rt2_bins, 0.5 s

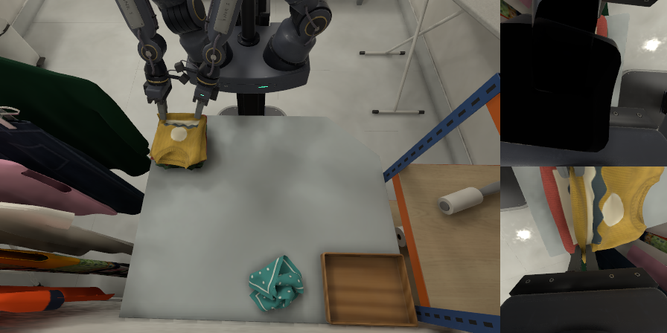R 324 -283 98, 36 -9 -93, 93 -1 36, 7. L 321 -164 101, 35 -34 -87, -93 1 -37, 6. Base. Camera 851 42 817, -42 -3 -91, -3 100 -2

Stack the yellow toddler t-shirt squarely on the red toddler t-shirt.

0 126 127 130 129 135 132 245 123 127 129 128 135 133 245 128 128 128
